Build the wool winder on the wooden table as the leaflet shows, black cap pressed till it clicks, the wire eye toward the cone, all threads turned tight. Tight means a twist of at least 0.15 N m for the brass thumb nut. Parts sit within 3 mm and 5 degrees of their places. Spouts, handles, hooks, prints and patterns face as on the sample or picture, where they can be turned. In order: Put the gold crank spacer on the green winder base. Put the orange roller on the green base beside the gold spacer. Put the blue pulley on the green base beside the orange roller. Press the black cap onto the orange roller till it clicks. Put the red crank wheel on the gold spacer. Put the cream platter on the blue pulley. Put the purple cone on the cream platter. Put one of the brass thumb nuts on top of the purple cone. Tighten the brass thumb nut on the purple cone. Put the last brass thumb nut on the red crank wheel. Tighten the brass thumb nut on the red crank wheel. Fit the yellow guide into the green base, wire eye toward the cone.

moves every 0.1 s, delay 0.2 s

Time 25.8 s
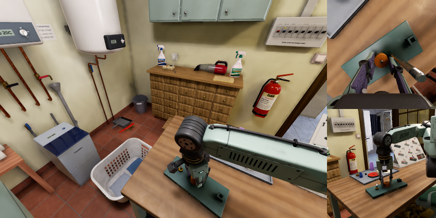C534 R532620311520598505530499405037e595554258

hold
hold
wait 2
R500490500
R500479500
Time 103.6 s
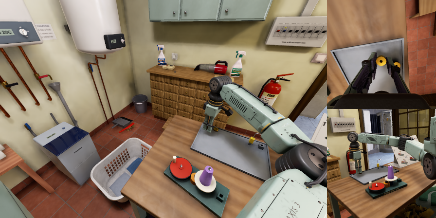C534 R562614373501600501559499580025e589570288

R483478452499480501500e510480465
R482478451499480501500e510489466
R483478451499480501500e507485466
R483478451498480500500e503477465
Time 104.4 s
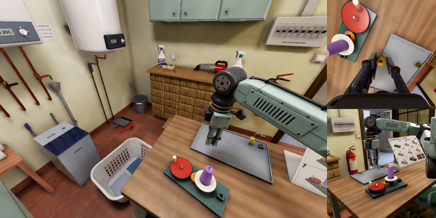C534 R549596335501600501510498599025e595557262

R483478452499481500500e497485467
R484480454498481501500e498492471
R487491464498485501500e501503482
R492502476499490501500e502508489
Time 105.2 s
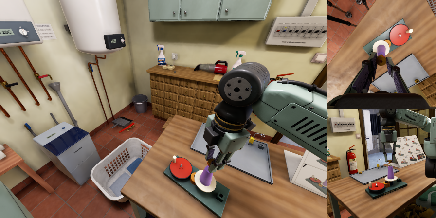C534 R539587306500600500470500595025e596555242

hold
R500500500
hold
R500502501
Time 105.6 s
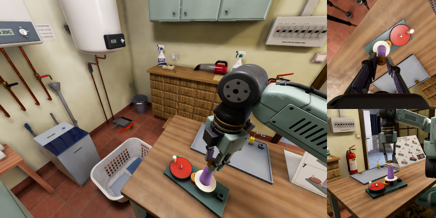C534 R539588306500600500470500595025e596555242

R499503501
R499504500
R500504500
R500505500
R500505500
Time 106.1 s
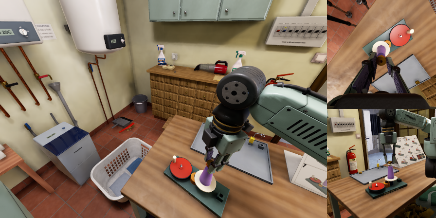C534 R539589306500600500470500595025e597556243

R500505500
R500504500
R500505500e499497496
R500504500e497493493
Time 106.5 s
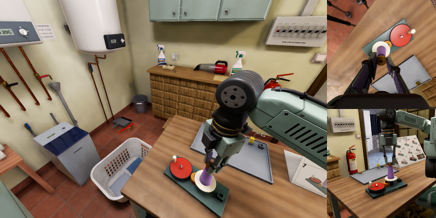C534 R539591307500600500470500595025e597557243

R500500500e501503502
hold
hold
hold
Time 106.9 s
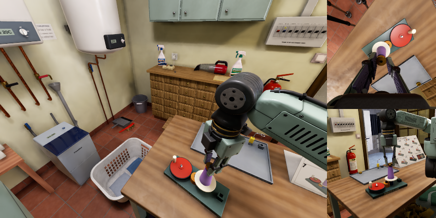C534 R539592306500600500470500595025e597556242

hold
hold
R501500500500524500506
R501500500500549500500e487469477
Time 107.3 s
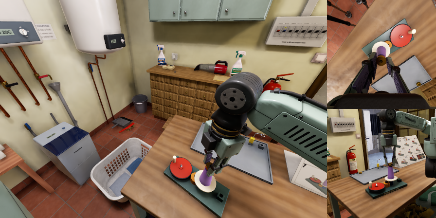C534 R539592306500600500470500595025e597557243

R501500500500560500500e485468477
R501500500500560500500e490481487
R501500500500560500500e494490494
R501500500500561500500e497495497
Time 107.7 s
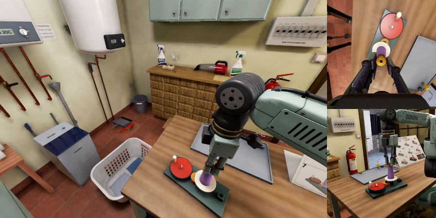C534 R539592306500600500534500594025e593549236

R501500500500561500500e499499500
R501500500500561500500e501502501
R500500500500561500500e500500500
R500500500500560500500e500500500
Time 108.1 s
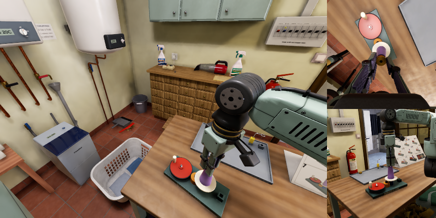C534 R539592306500600500594500533025e592546234

R500500500500562500500e501501501
R500500500500561501500e501502501
R500500500500560501500e500500499
R500500500500561500500e499498498
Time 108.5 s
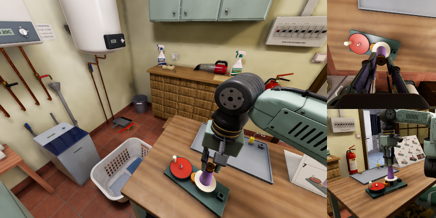C534 R539592306500600500586500449025e592546234

R500500500500561500500e500501501
R500500500500561500500e501502501
R500500500500561500500e495492495
R500500500500556500500e490483490
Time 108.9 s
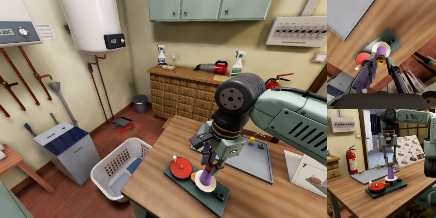C534 R539592306500600500515500401025e592546234

R500500500500537500500
R500500500500514500500e498496498
hold
hold
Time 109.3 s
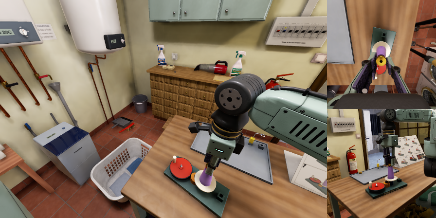C534 R539592306500600500452500412025e589542231

R501500500500475500510
R501500500500450500507
R501500500500439500500
R500500500500439500500e511526519
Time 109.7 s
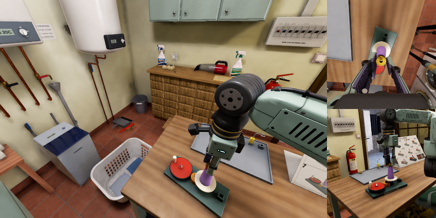C534 R539592306500600500484500401030e594549236

R500501500500439499500e503509508
R500500500500439499500e500501503
R500500500500439500500e499498500
R500500501500439500500e499497499
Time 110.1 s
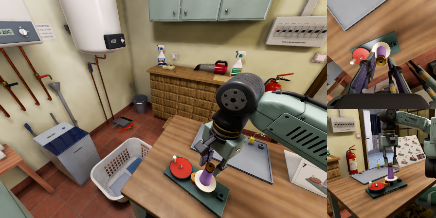C534 R539592306500600500559500419033e597556241

R500500501500438500500e500499501
R500500500500438500500e501503503
R501500500500438500500e499499500
R500500501500437500500e499498500
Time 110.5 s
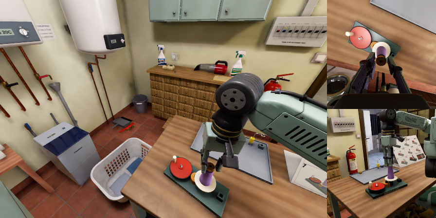C534 R539592306500600500600500494033e597556241

R500500501500438500500e500500502
R500500500500438500500e500499500
R500500500500438500500e499497499
R499500500500438500500e500500501
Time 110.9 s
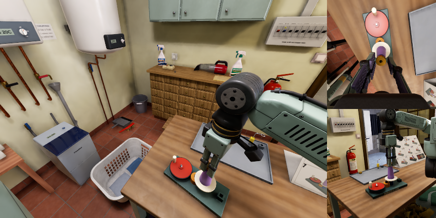C534 R539592306500600500567500574033e597556241

R499500500501438500500e501504502
R500500500501439500500e500501500
R500500500500438500500e499497498
R499500500500438500500e499497499
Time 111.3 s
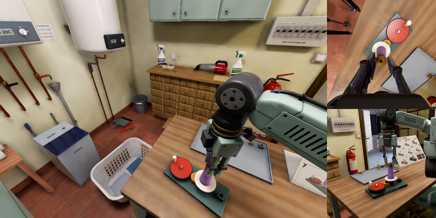C534 R539592306500600500483500598033e597556242

R499500500500439500500e500500500
R500500500500439500500e501502501
R500500500500439500500e501502501
R500500499500447500489e501503502
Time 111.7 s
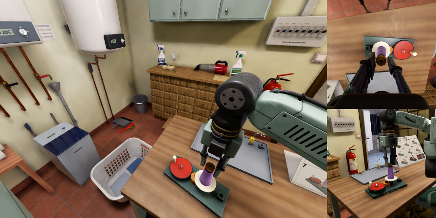C534 R539592306500600500412500548033e597556241

R500500499500489500500e496490492
R500500500500533500500e488472481
R500500500500557500500
R500500500500561500500e490480487
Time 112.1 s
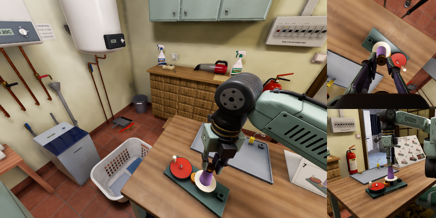C534 R539592306500600500400500508026e596555241

R500500501500561500500e496493496
R500500501500559500500e499498499
R500500501500545500500
R500500501500529500500e500500500
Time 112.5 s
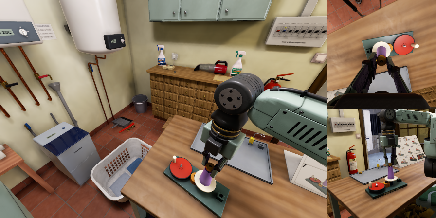C534 R539592306500600500443500582025e592546235

R500500501500522500500e502503502
R500500501500520500500e502504503
R500500501500520500500e503505503
R500500501500523500500
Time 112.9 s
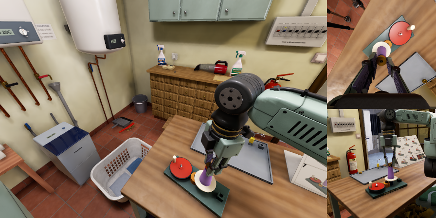C534 R539592306500600500484500599025e592546234

R500500501500537500500e499497498
R501500501500552500500e500499499
R501500501500559500500e501502501
R501500501500561499500e501501500
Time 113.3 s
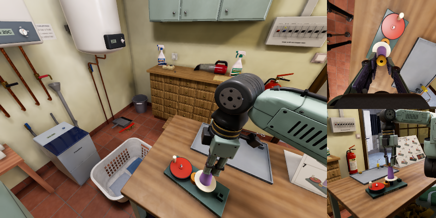C534 R539592306500600500529501596025e592546234

R501500501500562499500e500500500
R501500501500561499500e499497498
R501500500500562500500e500501499
R501500500500562500500e501502499
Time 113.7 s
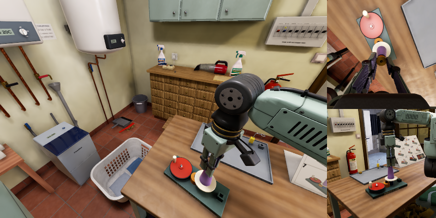C534 R539592306500600499593501538025e592546234

R501500500500563499500e499498499
R501500500500563499500e500500500
R501500500500561499500e501501500
R501500500500561500500e502503502
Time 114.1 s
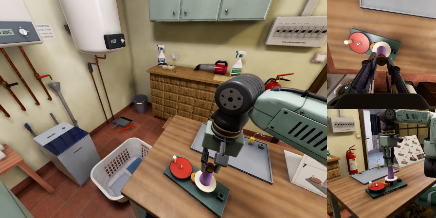C534 R539592306500600500581500441025e592545234

R501500500500562500500e500500500
R501500500500562500500e498497498
R501500499500561499500e495492496
R500500499499558499500e492487494
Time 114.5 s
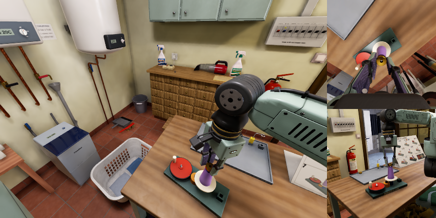C534 R539592306499600500517500401025e592546234

R500500499499538500500
R500500499500514500500e498497498
hold
hold
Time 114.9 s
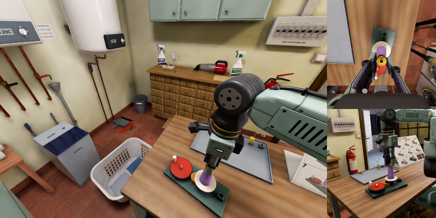C534 R539592306500600500452500412025e589542232

R501499499499475500510
R501499499499450500507
R501500499500438500500
R500500500500438500500e513528518
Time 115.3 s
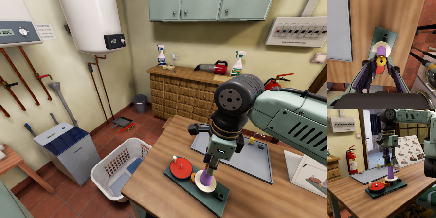C534 R539592306500600500483500401029e594549236

R500500500500439500500e504510507
R500500500500439500500e500501502
R500500500500438500500e499498499
R501500501500439500500e499498499
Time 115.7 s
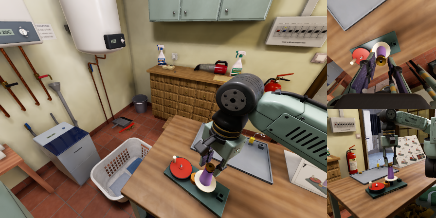C534 R539592306500600500559500419032e597556241

R501500501500439500500e500500501
R500500500500439500500e501503503
R500500500500438500500e500499500
R500500500500439500500e499498500
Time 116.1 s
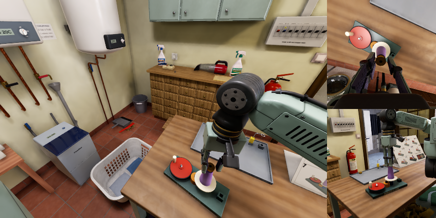C534 R540592306499600500600500495032e597556241

R500500500501438500500e500501501
R499500501501438500500e500500500
R499500501500438500500e499497500
R499500500500439500500e500499500
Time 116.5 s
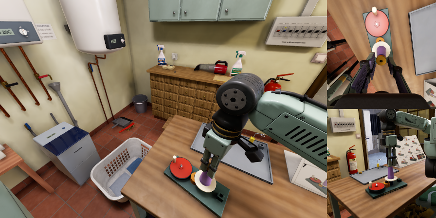C534 R539592306499600500566500575032e597557241

R500500500500439500500e501501501
R500500500500438500500e500499500
R500500500500439500500e499498499
R499500500501439500500e499499499
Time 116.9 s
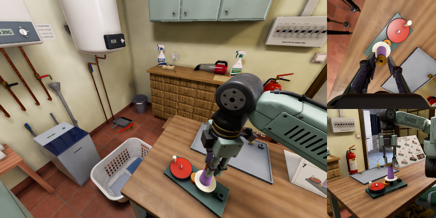C534 R539592306500600500483500598032e597556241

R499500500501439500500e500501500
R500500499500438500500e501502501
R500500499500438500500e501503502
R500500500500446500489e501503502
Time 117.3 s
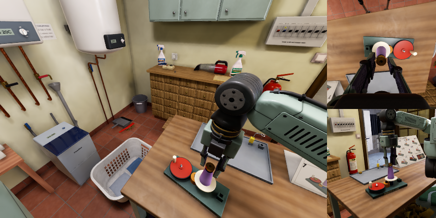C534 R539592306500600500413500549032e597556241

R500500500500487500500e496490493
R500500500500532500500e488472481
R501500500500557500500
R501500500500563500500e489479486
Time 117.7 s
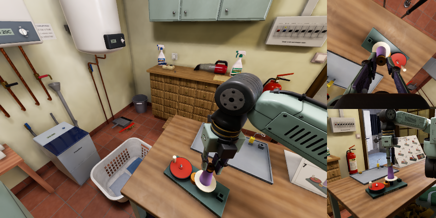C534 R539592306500600500400500507026e596555241

R501500500500562500500e495492495
R501500500500561500500e498497498
R501500500499562500500e499498500
R501500500499563500500e500500501
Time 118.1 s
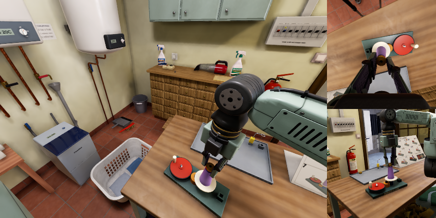C534 R539592306500600500442499582025e592546234

R501500500500561500500e500500500
R501500500500562499500e500500500
R501500500500562500500e500501501
R501500499500562500500e500501500
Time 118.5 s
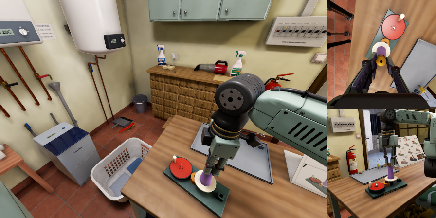C534 R539592306500600500528500596025e592546234

R501500499500562500500e500500499
R501500499499562500500e499498499
R501500499499562500500e500500500
R500500499500563500500e500500500
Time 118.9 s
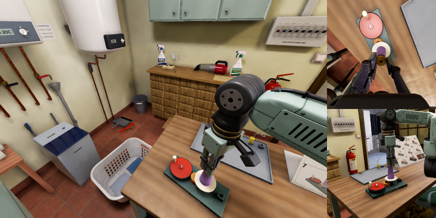C534 R539592306500600500592500538025e592546234

R500500499500562500500e499498499
R500500499500561500500e500500500
R500500500500562500500e500500500
R500500500500562500500e501503502
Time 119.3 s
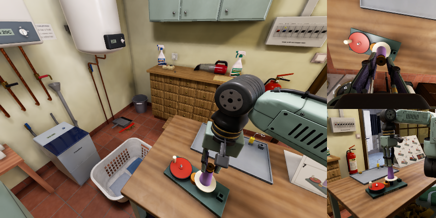C534 R539593306500600500587500452025e592546234

R500500500500562500500e500501501
R500500500500563500500e499498499
R500500500500563500500e496492495
R500500500500558500500e492487492
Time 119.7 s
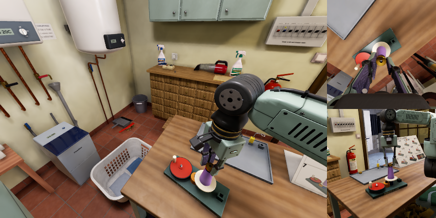C534 R539592306500600500517500401025e592546234

R500500500500538500500
Re498497498
hold
hold
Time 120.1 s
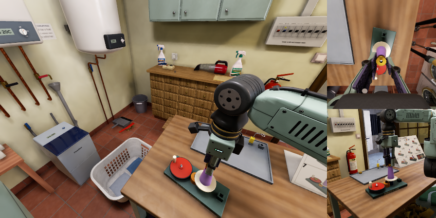C534 R539592306500600500452500412025e589542232

R501499499500475500510
R501499499500450500507
R501500500500440500500
R500501501500439500500e512526519
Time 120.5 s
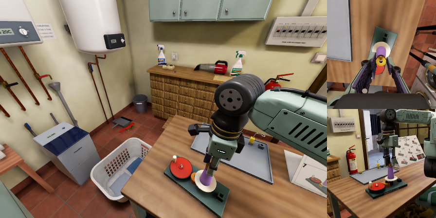C534 R539592306500600500474500403029e591545233

R500501500499438500500e504509508
R501500500500439499500e501502502
R500499500500438500500e499498500
R500500501500438500500e499497499
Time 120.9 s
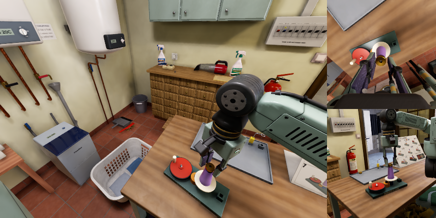C534 R540592306500600500567500426033e597557241

R500500500500438500500e500500501
R500500500500439500500e501503503
R500500501500439500500e500498500
R500500501500439500500e500498499
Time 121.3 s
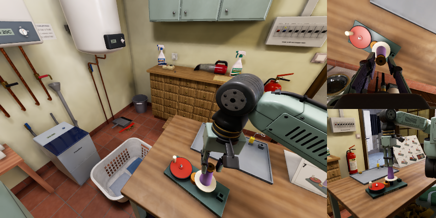C534 R539592306500600500600500507033e597557241

R500500500500437500500e500500501
R500500500500439500500e499498499
R500500501500438500500e499497499
R499500500500438500500e500499500
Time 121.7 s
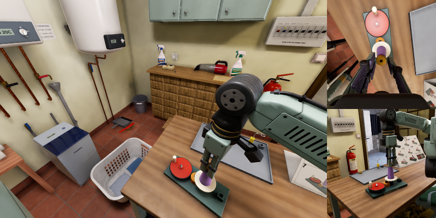C534 R539592306500600500558500581033e597556241

R499500500500438500500e501502502
R500500500500438500500e501502501
R500500500500439500500e501502500
R499500500500439501500e500499498
